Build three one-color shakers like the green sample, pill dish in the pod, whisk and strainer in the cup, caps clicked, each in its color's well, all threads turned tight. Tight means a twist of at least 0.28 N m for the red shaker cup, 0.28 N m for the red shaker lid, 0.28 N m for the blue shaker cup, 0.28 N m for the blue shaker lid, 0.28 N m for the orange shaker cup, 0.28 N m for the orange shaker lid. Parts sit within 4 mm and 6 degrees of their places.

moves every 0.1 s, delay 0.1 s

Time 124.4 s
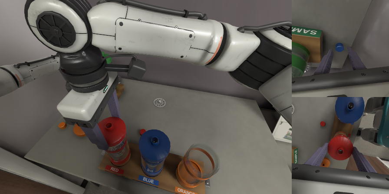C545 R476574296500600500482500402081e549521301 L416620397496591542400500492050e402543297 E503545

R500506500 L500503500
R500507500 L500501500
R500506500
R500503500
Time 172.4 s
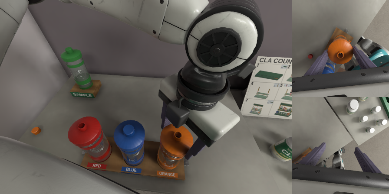C547 R599557276500600501564501423100e631517214 L520577287501600500546500411082e453495318 E521548

L500507500500558501500e504519508
L499507500500558501500e503519508
L499507500501558500500e502517507
L499507499501558500500e502516506
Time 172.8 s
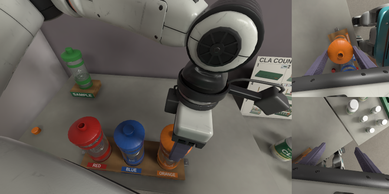C547 R599557276500600501564501423100e631517214 L520577287500600500462500408082e454502321 E521548

L499507500500557500500e502516505
L499507500500557500500e502516505
L499507500500558500500e501516505
L499507500500558500500e502516504
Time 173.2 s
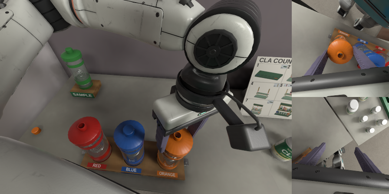C547 R599557276500600501564501423100e631517214 L520577286500600500405500468082e454508323 E521548

L499507500500558500500e502517504
L499507501500558500500e501516504
L499507501500558500500e502515503
L499507501500558500500e501515503
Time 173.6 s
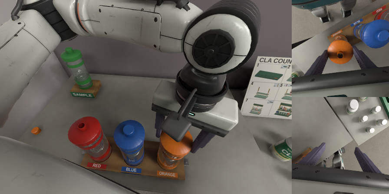C547 R599557276500600501564501423100e631517214 L520577287500600500421500561082e455515325 E521548

L499507501501558500500e502513502
L499507501501557500500e502514502
L499507501500556501500e502513502
L499505501500550501500
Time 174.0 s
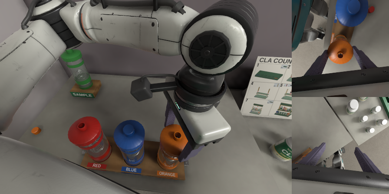C547 R599557276500600501564501423100e631517214 L520577287501600500483500599082e455518325 E521548

L499502501500539501518
L499501501500523501500
L500499500
L500499500
